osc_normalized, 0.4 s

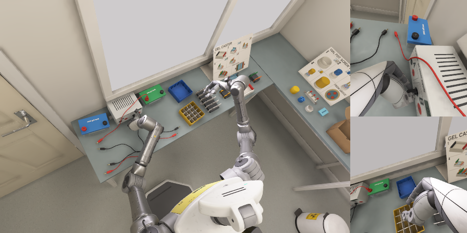R 558 -462 1024, -1 72 -70, 83 -39 -41, 10, tips 15 32 134, 16 69 135, 7 47 80, -11 43 72. L 706 -30 823, 63 -42 -66, 5 -82 57, 3, tips 16 -37 133, 17 -63 135, 7 -48 68, -11 -46 60. Base. Camera 238 218 2029, 25 -37 -89, -54 -82 18

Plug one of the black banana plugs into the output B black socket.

[-0.004, 0.000, 0.002, 0.000, 0.000, 0.000, 0.81, 0.000, 0.000, 0.000, 0.000, 0.000, 0.000, 0.000, 0.000, 0.000, 0.000, 0.000, 0.000, -0.012, 0.001, 0.002, 0.000, 0.000, 0.000, 0.83, -0.010, 0.039, 0.004, -0.006, -0.036, 0.001, 0.000, 0.012, 0.026, 0.000, 0.013, 0.032, 0.000, 0.000, 0.000]
